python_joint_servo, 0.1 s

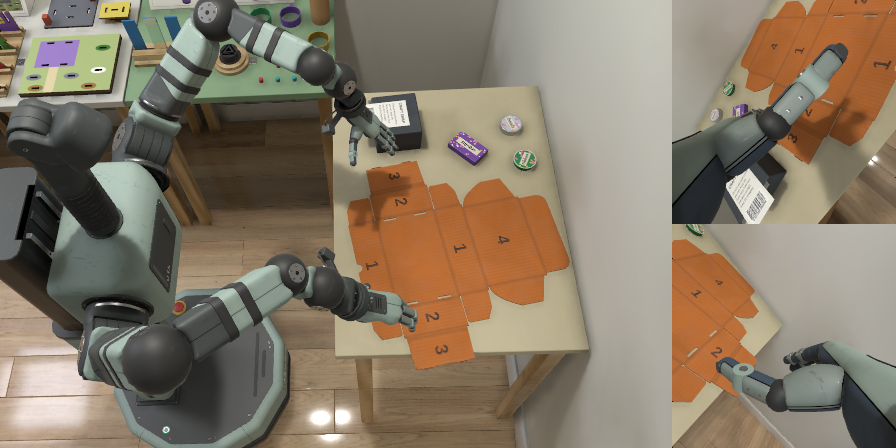R joints 151 21 39 106 45 -11 -11, 541 -147 1031, 0 0 -100, 100 0 0, 64, tips 68 13 88, 18 89 104, 3 90 105, -11 90 102. L joints 138 41 47 95 66 -23 -45, 500 273 972, -37 3 -93, -93 9 37, 81, tips 103 -20 37, 23 -121 81, 4 -130 85, -15 -122 81. Torso joints 656. Base. Camera 512 -549 2155, -4 47 -88, 100 -1 -5
right.servo_j([2.627, 0.361, 0.687, 1.842, 0.780, -0.194, -0.185])
right.gripper.move(0.064)
right.move_thumb(0.068, 0.013, 0.088)
right.move_index(0.018, 0.089, 0.104)
right.move_middle(0.003, 0.090, 0.105)
right.move_ring(-0.011, 0.090, 0.102)
left.servo_j([2.403, 0.708, 0.818, 1.658, 1.153, -0.401, -0.786])
left.gripper.move(0.081)
left.move_thumb(0.103, -0.020, 0.037)
left.move_index(0.023, -0.121, 0.081)
left.move_middle(0.004, -0.130, 0.085)
left.move_ring(-0.015, -0.122, 0.081)
torso.move(0.656)
base.move(0.000, 0.000, 0.000)

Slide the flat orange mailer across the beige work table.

right.gripper.move(0.063)
right.move_thumb(0.072, 0.014, 0.085)
left.servo_j([2.403, 0.707, 0.817, 1.657, 1.152, -0.402, -0.786])
left.move_thumb(0.103, -0.020, 0.036)
